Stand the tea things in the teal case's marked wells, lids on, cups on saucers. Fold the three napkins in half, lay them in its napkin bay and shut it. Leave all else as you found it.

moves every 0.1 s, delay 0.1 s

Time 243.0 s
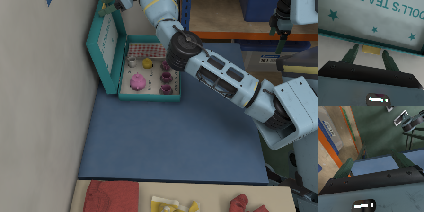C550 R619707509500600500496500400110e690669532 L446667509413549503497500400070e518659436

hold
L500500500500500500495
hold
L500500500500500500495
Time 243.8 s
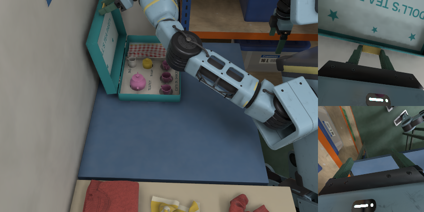C550 R619707509500600500496500400110e690669532 L446667509413549503497500400050e518659436

hold
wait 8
L504499500501500499500
L509499500501499498500
L514498500500499496500
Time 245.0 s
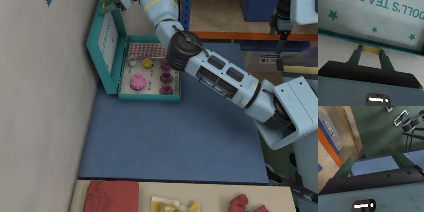C550 R619707509500600500496500400110e690669532 L447667509413549503497500400050e518659436

L517498499500500495500
L521499499501500495500
L523499499500500495500
L524500499500499494500
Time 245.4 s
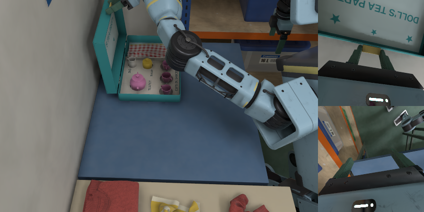C550 R619707509500600500496500400110e690669532 L454666508416554503497501400050e518657435

L524501500501499494500
L524502500500500495500
L524503500500500495500
L524504500501500495500e500495498
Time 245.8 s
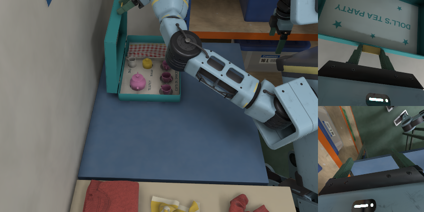C550 R619707509500600500496500400110e690669532 L464666508420560502497500400050e517657434

L524505499501500495500
L524506499500499495500
L523507500501499495500
L523507500501499496500
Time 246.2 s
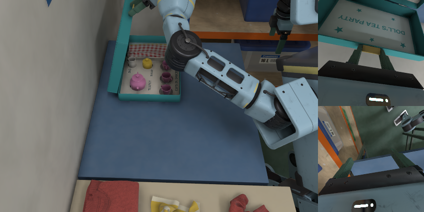C550 R619707509500600500496500400110e690669532 L475668508424565502497500400050e517655433

L523508500500500496500
L520508500501500496500
L517508500501500497500
L514506500
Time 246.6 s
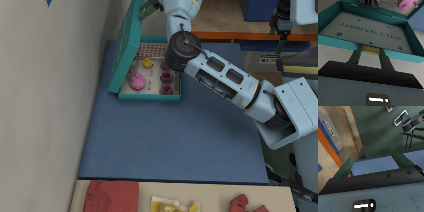C550 R619707509500600500496500400110e690669532 L484671507427568502497500400050e517656433

L510505500501499498500
hold
hold
hold
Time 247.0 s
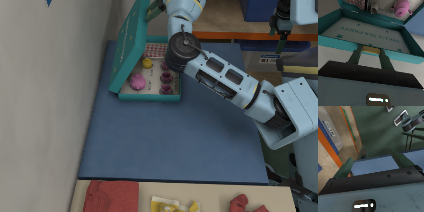C550 R619707509500600500496500400110e690669532 L488673507428570502497500400050e517657433

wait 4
L501500501
L502501501
L506503500501500499500
L510505500
L513507500501500498500
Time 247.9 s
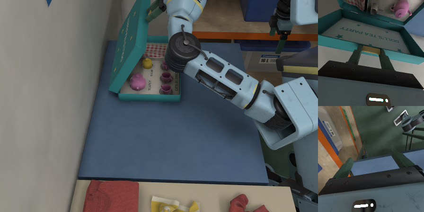C550 R619707509500600500496500400110e690669532 L489674507429570502498500400050e517658433

L516509500
L519511500501500498500e500500500
L519513500e500497498
L519514500e501495499
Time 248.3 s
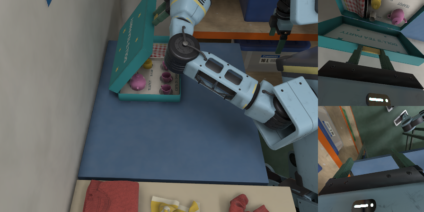C550 R619707509500600500496500400110e690669532 L496678507430571502498501400050e516658433

L519515500500500498500e501495498
L519515500e501498500
L518516500500500498500e500501500
L517516500e501502503
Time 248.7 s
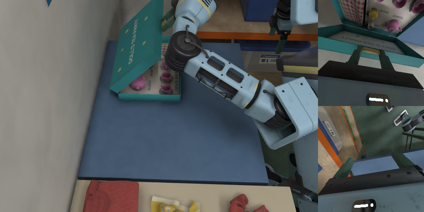C550 R619707509500600500496500400110e690669532 L504684507431572502498501400050e517657434

L516517500501500498500e501499501
L516518499e501497500
L515518499
L515519499
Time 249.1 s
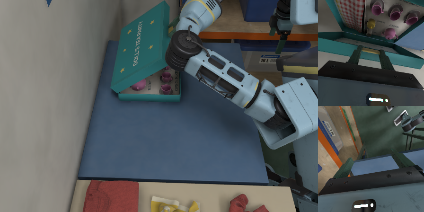C550 R619707509500600500496500400110e691669532 L511691506432573502497500400050e518656435

L514520500e502501504
L513520500501500498500e502499503
L512520499e502501504
L511521499e501506505
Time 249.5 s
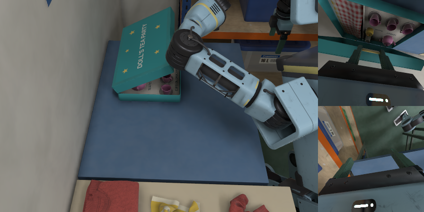C550 R619707509500600500496500400110e690669532 L517700506432573503497501400050e518657436

L510521500501499500500
L510521500
L509522500500500500500
L508523499499500501500
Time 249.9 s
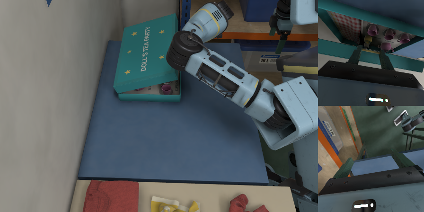C550 R619707509500600500496500400110e690669532 L521709506432573503497502400050e519661439

L506521499e504502507
L505519499500500501500e505496506
L504516499
L503513499
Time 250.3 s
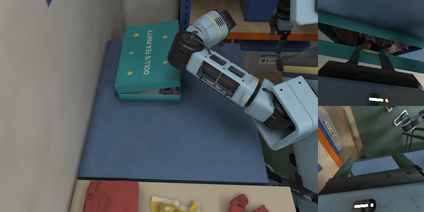C550 R619708509500600500496500400110e690669532 L523718506430571503497502400050e520662442

L502508500
L501504500499499500500
hold
hold
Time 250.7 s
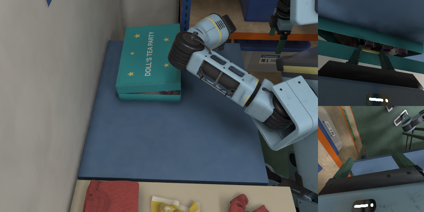C550 R619707509500600500496500400110e690669532 L524722506430571503497502400050e521664443

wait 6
L501501499
L501503498
L501505497498499500500
L500499500500500500500
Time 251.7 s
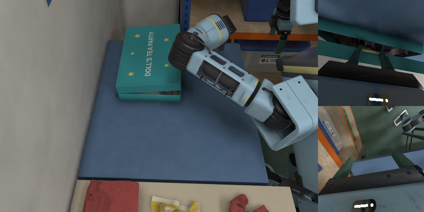C550 R619707509500600500496500400110e690669532 L524723506429571503497502400050e521664443

L500497499499500499500
hold
hold
hold
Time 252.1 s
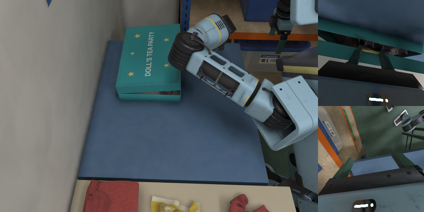C550 R619707509500600500496500400110e690669532 L524722506430571503497501400050e521664443

hold
L500500498
L500500498499499500500
L500500498
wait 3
L500501498
L500503498
L500505498
L501506498
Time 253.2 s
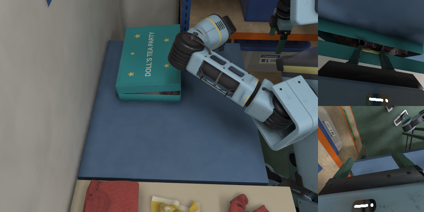C550 R619707509500600500496500400110e690669532 L524723506429571503497501400050e520664443

L501506498
L501507498
L500507498
L500506498
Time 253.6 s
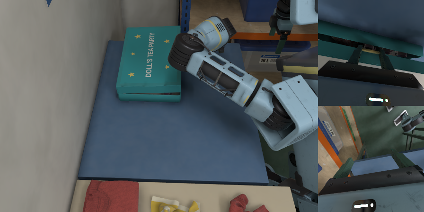C550 R619707509500600500496500400110e690669532 L525725506429571503497502400050e521665443

L500506498
L500506498
L500505498
L500505498
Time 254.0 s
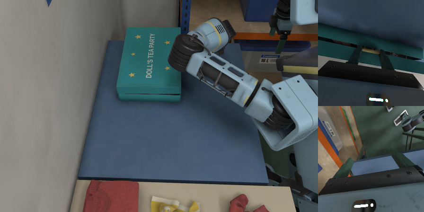C550 R619707509500600500496500400110e690669532 L525727506429571503497502400050e521667444

L500505498
L500505498
L500505498
L500505498
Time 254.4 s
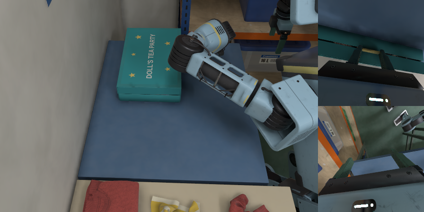C550 R619707509500600500496500400110e690669532 L525729506429571503497502400050e521667444

L500505498
L500505498
L500506498
L500500499500500500500
L500500499499499500500
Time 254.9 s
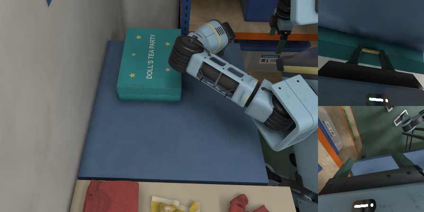C550 R619707509500600500496500400110e690669532 L525730506429571503497502400050e521668444

hold
hold
hold
hold
L500500498
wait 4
L500500500500500500500
hold
hold
hold
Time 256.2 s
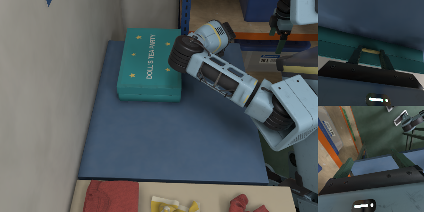C550 R619707509500600500496500400110e690669532 L525730506429571503497501400050e521668444

L500500499500500500518
hold
hold
hold
L500499501500500500512
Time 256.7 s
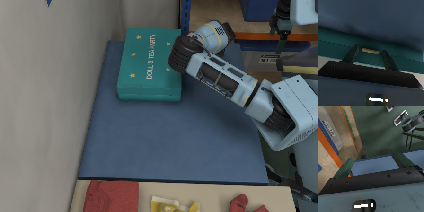C550 R619707509500600500496500400110e690669532 L525730506429571503497501400068e521668444

L504494500499499500500
L509489499499499499512
L513483499499501499500e505487502
L516479498499503498505e506479501
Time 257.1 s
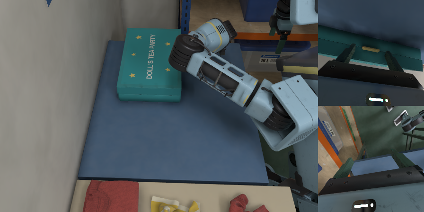C550 R619707509500600500496500400110e690669532 L527727505430571502498500400092e521667445

L517478495499504497500e504478497
L516479491499505497504e500482492
L515479487499506497500
L515480482499506496504
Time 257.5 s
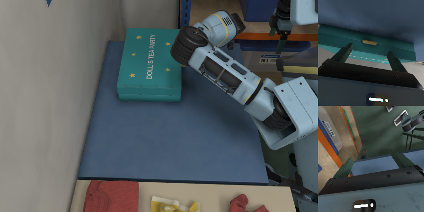C550 R619708509500600500496500400110e690669532 L534718503432573505491499400101e523658443

L514481478499506496500
L513482475499506496503
L511484474499505497500
L508487475499504497500
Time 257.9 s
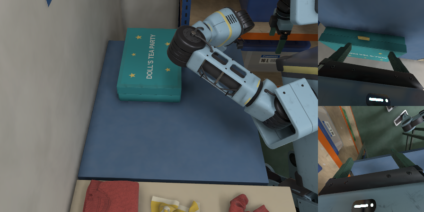C550 R619707509500600500496500400110e690669532 L540710494437577511482499402108e519654436

L506491479499503497500
L504493483499502498500
L502496490
hold
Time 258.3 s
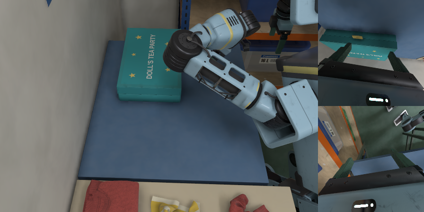C550 R619707509500600500496500400110e690669532 L542705485440579514476499403108e516652428

L500500500500500500500
hold
hold
hold
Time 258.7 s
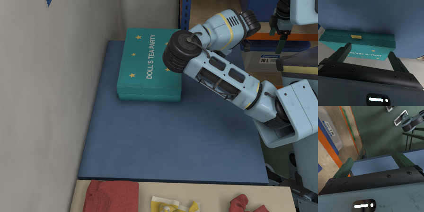C550 R619707509500600500496500400110e690669532 L543705484441579514476499403108e516652428

hold
hold
hold
hold
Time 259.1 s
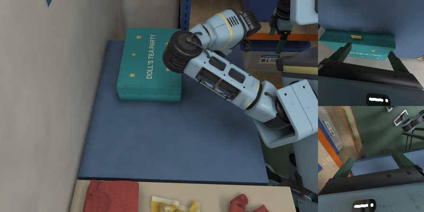C550 R619707509500600500496500400110e690669532 L543705484441579514476499403108e516652428

done
